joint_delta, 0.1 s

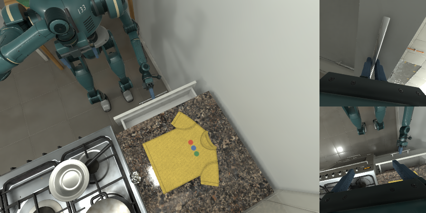R joints 110 17 -71 99 -66 110 -90, 351 -21 468, 0 0 -100, 0 100 0, 110. L joints -17 15 -5 96 120 -1 -16, 469 246 36, 97 -14 -21, 21 0 98, 12. Torso joints 425. Base. Camera 894 68 1124, -31 16 -94, 43 90 2

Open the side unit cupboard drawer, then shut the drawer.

R499499499497499500498500 L553514474452506512518488 B500500500
